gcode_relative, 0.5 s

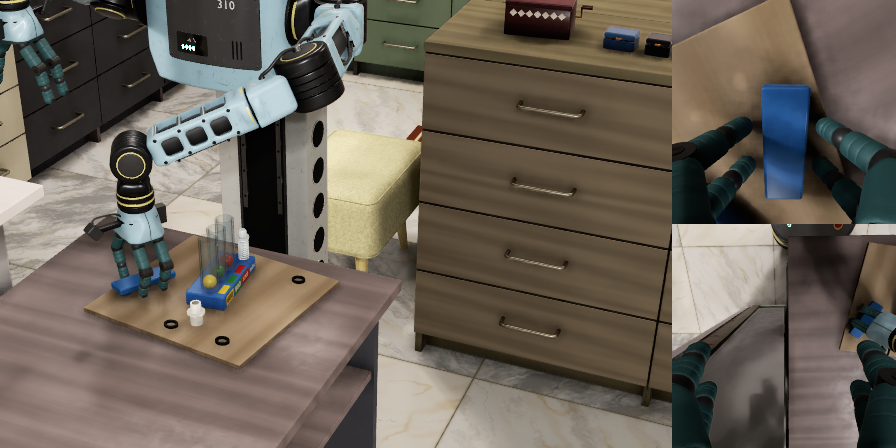R 481 -151 319, 0 0 -100, 0 100 0, 112, tips 19 -66 131, 19 66 131, -19 66 131, -19 -67 131. L 511 72 26, 0 0 -100, -49 -87 0, 49, tips 19 33 131, 19 -33 131, -19 -32 131, -19 32 131. Base. Camera 1844 1011 979, -81 -36 -47, -40 91 0

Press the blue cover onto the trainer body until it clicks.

T2 G91 G1 X0.0 Y0.0 Z0.0 A0.0 B0.0 C0.0 S35.0
T2 M100 (thumb) 0.0 -7.9 0.2
T2 M100 (index) 0.0 8.0 0.1
T2 M100 (middle) 0.0 7.6 0.3
T2 M100 (ring) 0.0 -7.6 0.3
